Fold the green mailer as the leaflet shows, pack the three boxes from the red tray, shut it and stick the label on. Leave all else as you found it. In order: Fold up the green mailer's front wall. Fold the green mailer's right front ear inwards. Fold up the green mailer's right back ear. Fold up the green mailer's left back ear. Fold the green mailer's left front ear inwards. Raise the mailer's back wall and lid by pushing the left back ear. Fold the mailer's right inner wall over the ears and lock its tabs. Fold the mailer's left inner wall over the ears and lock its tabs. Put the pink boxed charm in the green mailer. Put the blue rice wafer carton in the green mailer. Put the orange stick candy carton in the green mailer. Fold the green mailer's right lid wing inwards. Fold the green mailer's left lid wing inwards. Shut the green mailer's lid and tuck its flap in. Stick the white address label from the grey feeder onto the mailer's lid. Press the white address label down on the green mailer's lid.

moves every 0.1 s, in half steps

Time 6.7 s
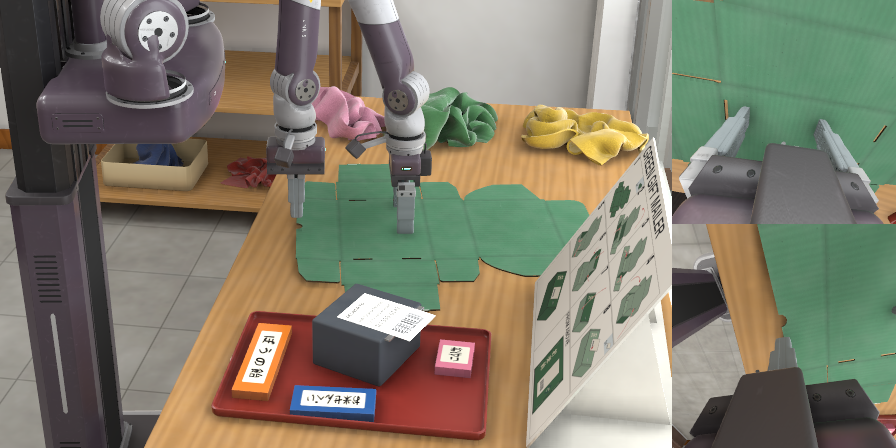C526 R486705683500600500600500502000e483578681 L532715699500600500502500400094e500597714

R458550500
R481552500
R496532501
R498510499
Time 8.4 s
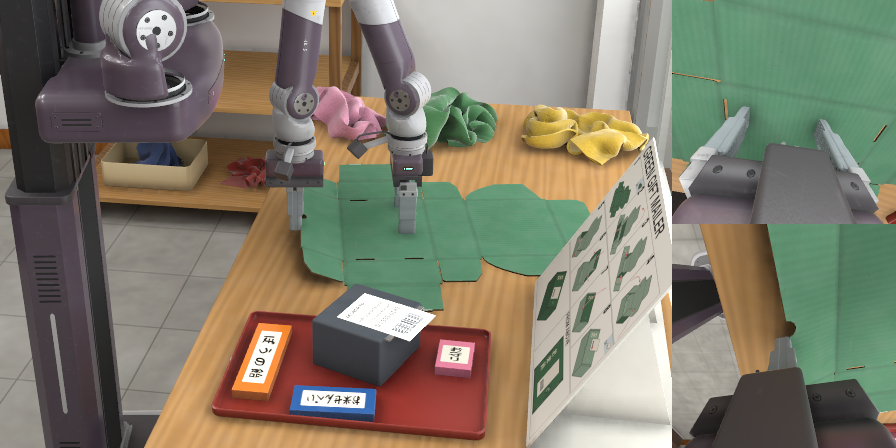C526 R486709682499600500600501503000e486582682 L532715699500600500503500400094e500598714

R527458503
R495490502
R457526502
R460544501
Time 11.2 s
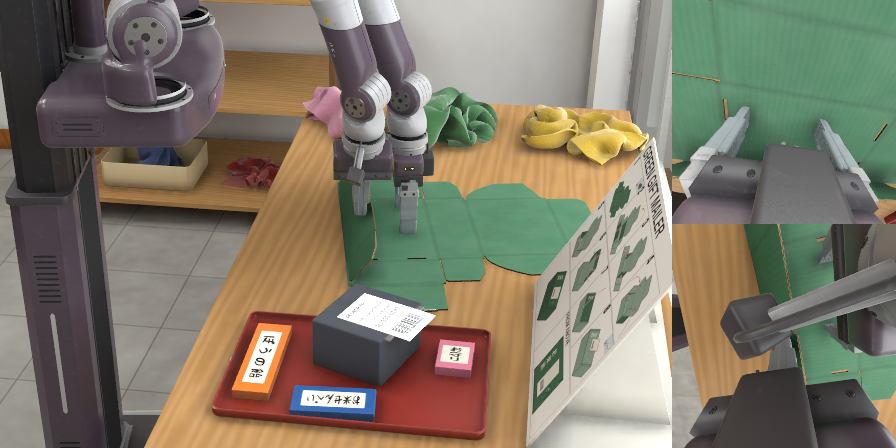C526 R514703683497597526600501505000e486584663 L533715699500600500504500400094e500598714

R513502500503502497500
R506498500
L495514502
R502498501497500497500
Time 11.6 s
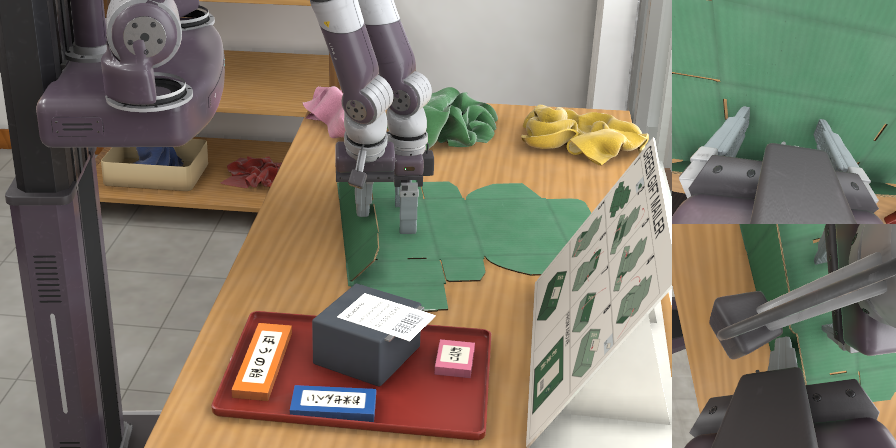C526 R514703683498596527600501504000e486585662 L533715699500600500504500400094e500598714

R485484499488498498500
R463472498477496499500
R446476496473498497500
R437490493473500497500
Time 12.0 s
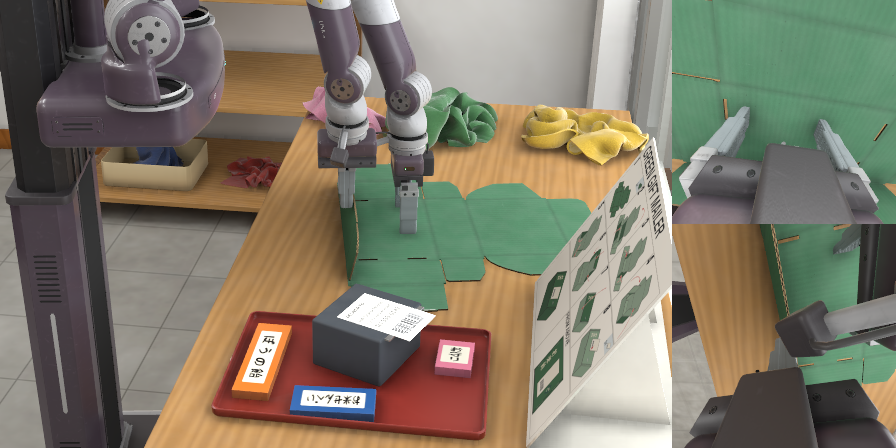C526 R506699682500599511600499505000e484577667 L533715699500600500504500400094e500598714

R430508463477500499500
R427524429484500499540
R437528419492500493540
R448526429497500484540
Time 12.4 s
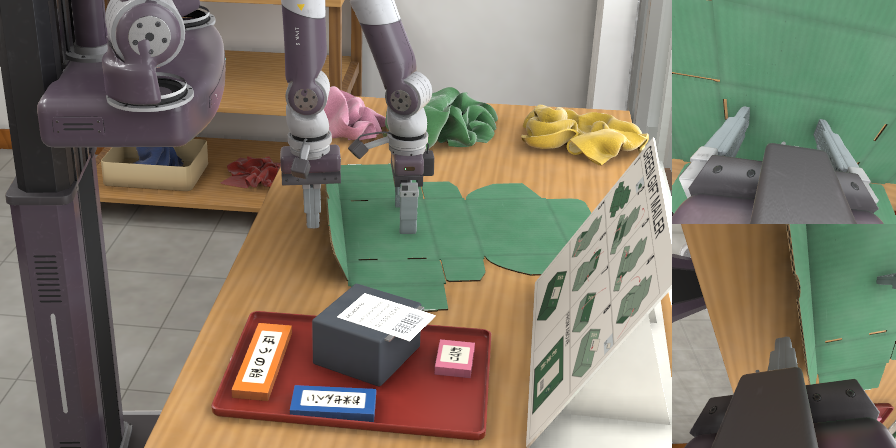C526 R492703668504600501600496505000e481577666 L533715699500600500504500400094e500598714

R454526436498500480540e448526455
R462526432498500480540e499524453
R475526426501500485540e532526437
R485520433499500489540e526524437
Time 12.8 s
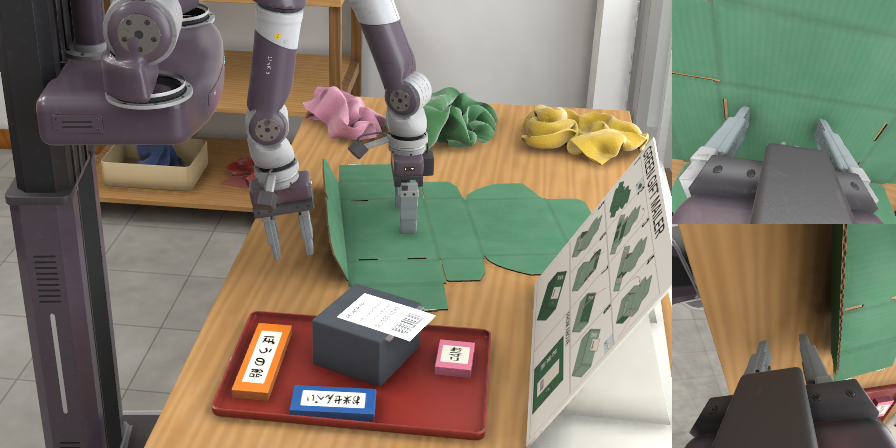C526 R486709653517599502598483505057e477582654 L533715699500600500504500400094e500598714

R489512458498500493540e509516456
R494506479497500497516e501510479
R499502491498500499500e501504490
R499500496
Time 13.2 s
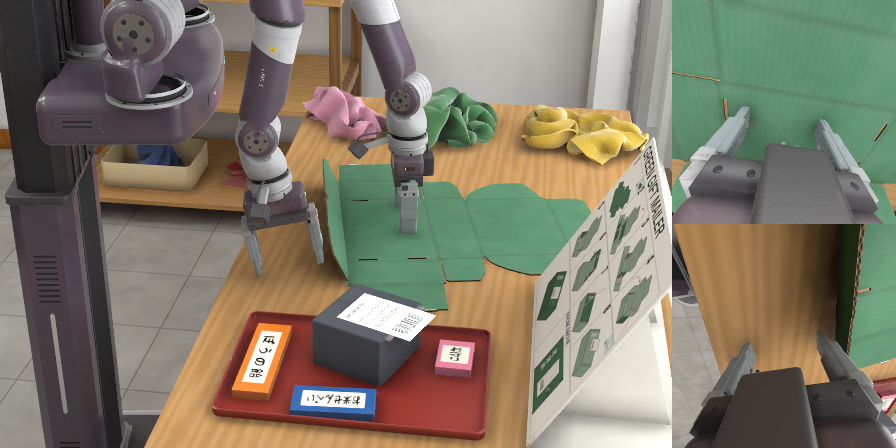C526 R485710648519598502598481505088e478585647 L533715699500600500504500400094e500598714

hold
hold
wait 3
R502500501
hold
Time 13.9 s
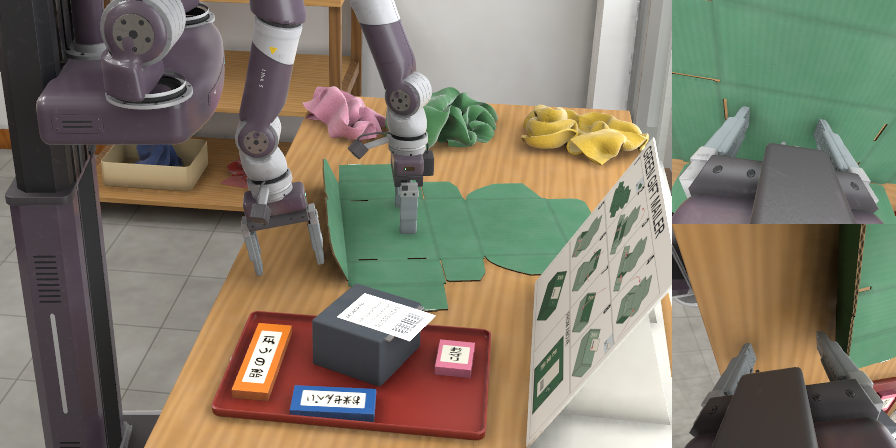C526 R485711648519598501598481505088e478585647 L533715699500600500504500400094e500598714

hold
R506500502
R535500502
R565500501
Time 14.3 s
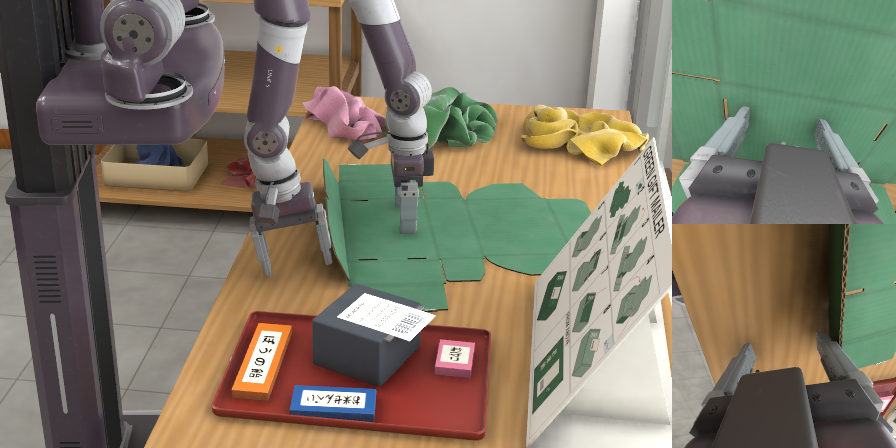C526 R490711648519598501598481505088e479585647 L533715699500600500504500400094e500598714

R571500503
R563498507
R554498521499500502500
R549500536500500506500
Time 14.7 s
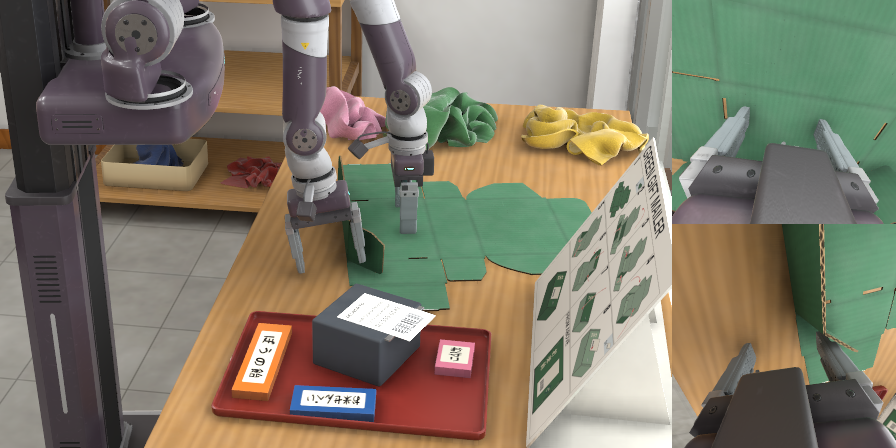C526 R503711651517599501598483505087e483585650 L533715699500600500504500400094e500598714

R529500550500500513500
R510498558500498519500
R489496556499498523500
R485494550500498519462
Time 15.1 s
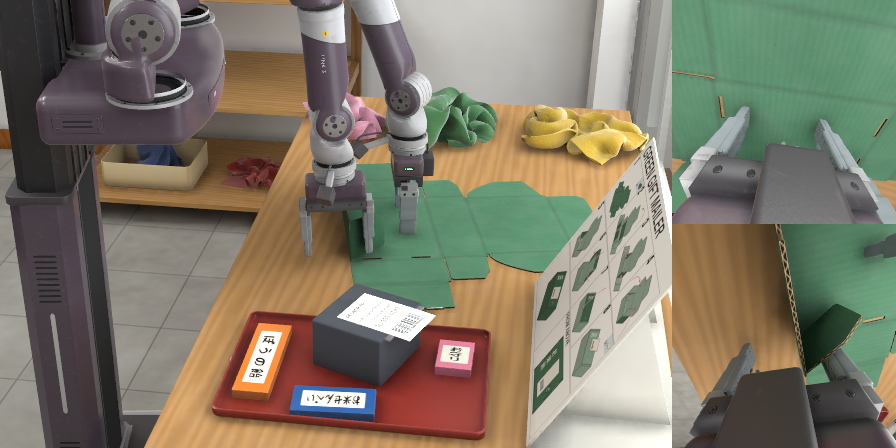C526 R504710662503600500600497505088e486585659 L533715699500600500503500400094e500598714

R507494553499498510500
R532494555499500504460
R529494538499500502460
R512494515502500501466
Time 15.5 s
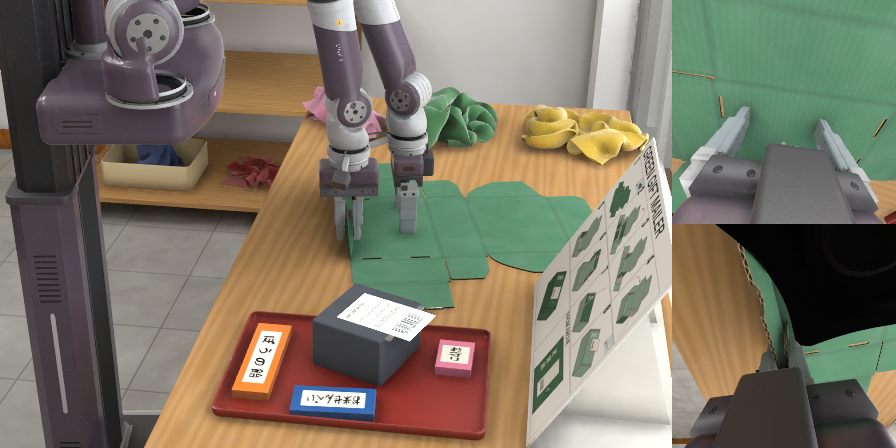C526 R509709671500600499600500505014e488585666 L532715699500600500503500400094e500598714

R500498500500500500500 L500498500
R496498499
L500500500
hold
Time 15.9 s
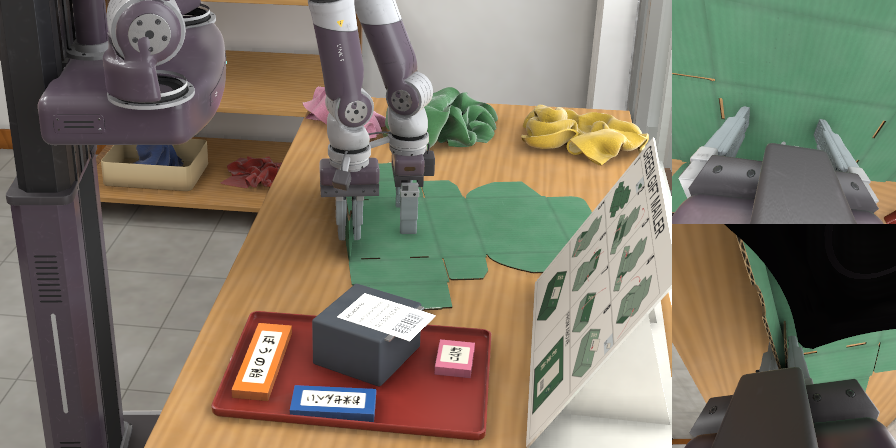C526 R509709671501600499600499505014e488585667 L533715699500600500503500400094e500598714

R496498501500500500506
hold
R498500499 L497504501
R497502497501500503500 L499510502
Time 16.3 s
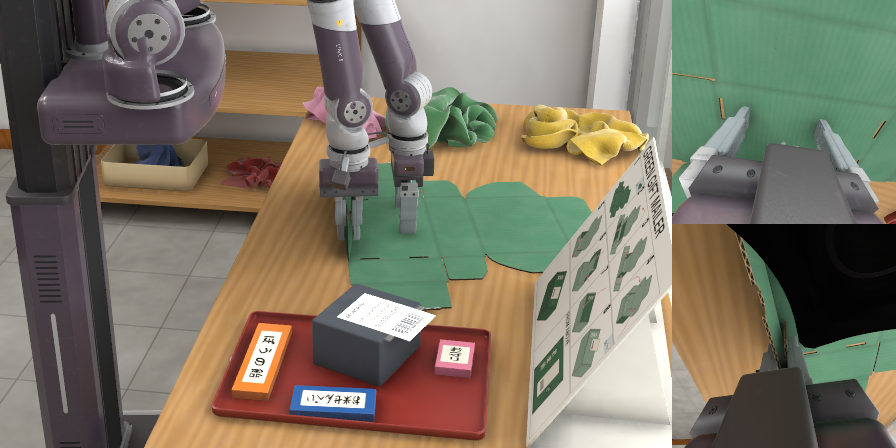C526 R508709671501600499600499505014e488585667 L533715698500600500503500400094e500598714

L499512502
hold
R497500497
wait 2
L501502503501498498500
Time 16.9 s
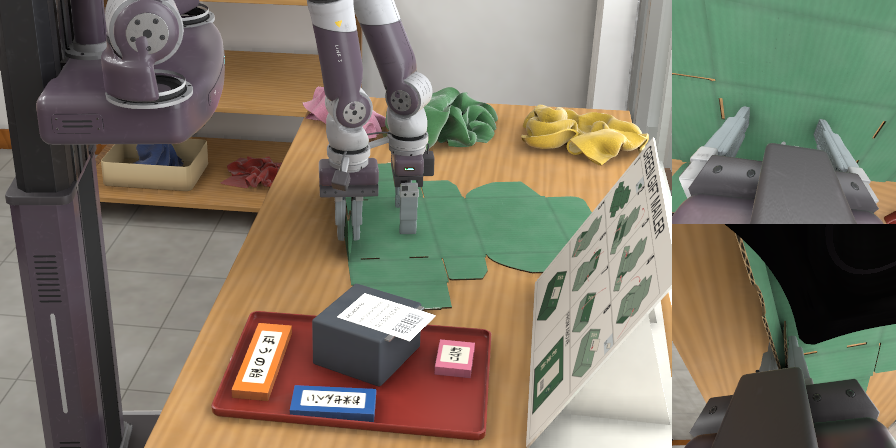C526 R508709671501600500600499505014e488585666 L533715698500600500503500400094e500598714

L508486507501494498500
L510478508500492500500
hold
R496500511 L497494514
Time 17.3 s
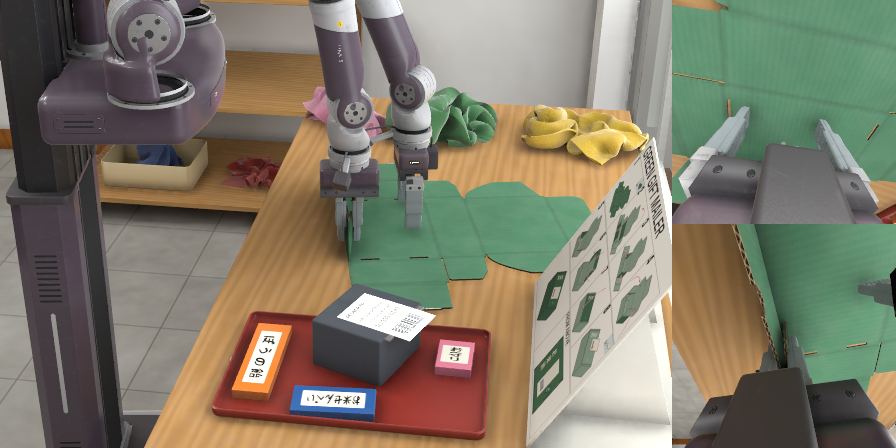C526 R508709671500600500600500505014e488585666 L534713699500600500507500400094e500596715

R494500530 L495498532
R495500545 L495498545
R496500549500498500500 L496500547
R498498537 L496504537
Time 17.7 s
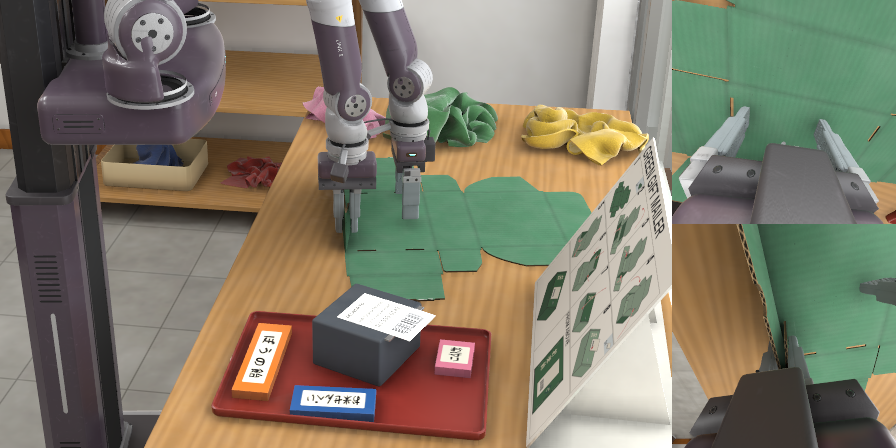C526 R507709680500600499600500505014e487586672 L534713709500600500507500400094e501594719

R499498516 L499508516
L499512502
L499514497
R498500499 L498514499
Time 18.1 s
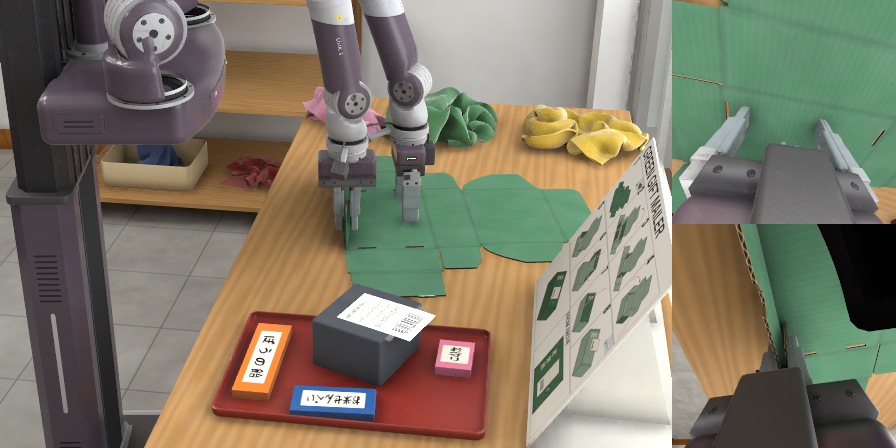C526 R507709681500600500600500506014e487586673 L534715709500600500507500400094e502596720

L497516501
L497518501
hold
hold
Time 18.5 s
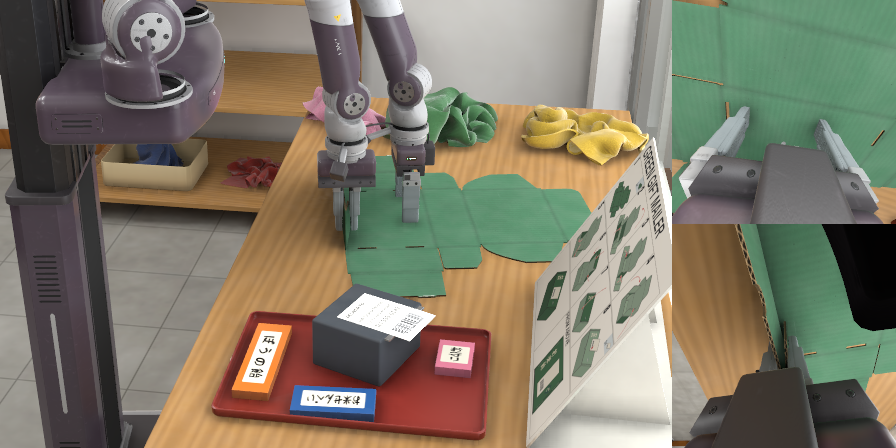C526 R507709681501600500600499505014e487586673 L534715709500600500507500400094e502597721

R499486502499500502536
R500466500
R503428499
R510408491500504500460
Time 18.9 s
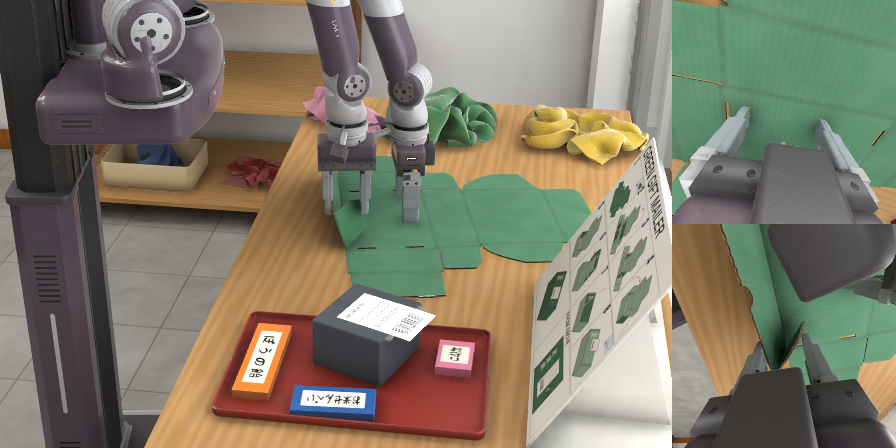C526 R507702681500600500600500505050e484580672 L534715709500600500507500400094e502597721

R530424468500520500460
R553452444501540503461
R570478425501554503500
R577494416499560502500
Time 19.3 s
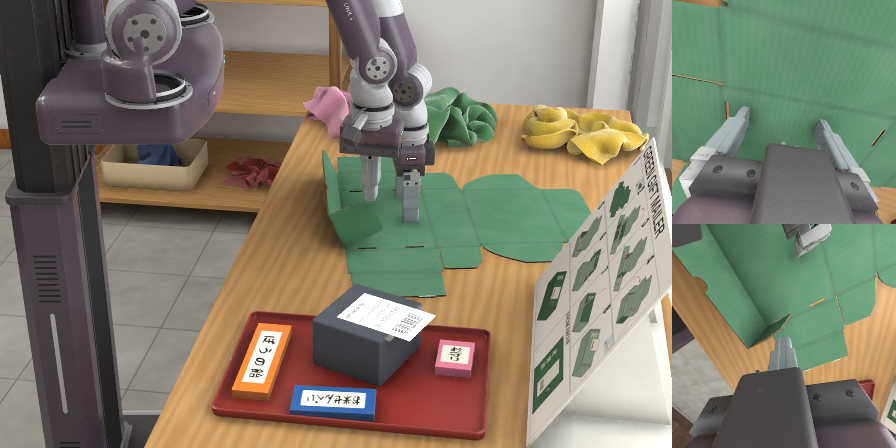C526 R517690670500600501598500480000e485572663 L534715709500600500507500400094e502597721

R576504425498564499500
R575512441498566499500
R571522459498570499500
R569528473498572499500
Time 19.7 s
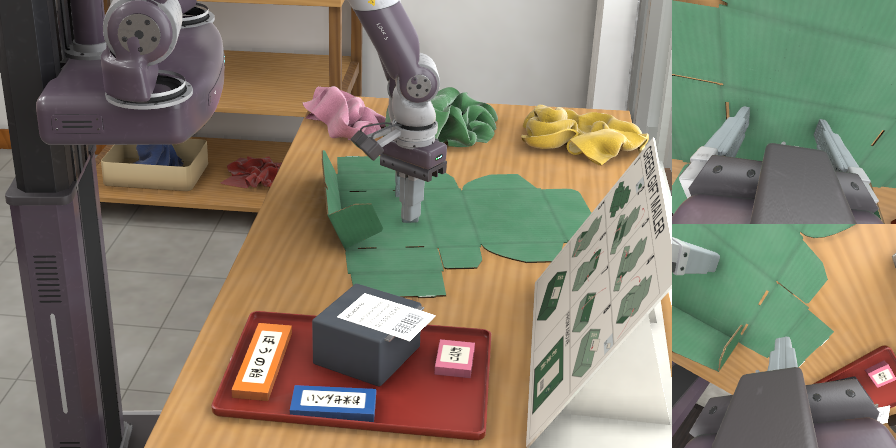C526 R533693657499600501577501436000e493579655 L534715709500600500507500400094e502597721

R568530479498572499500
R568530481498574499500
R566532480498574499500
R563538482499570497500
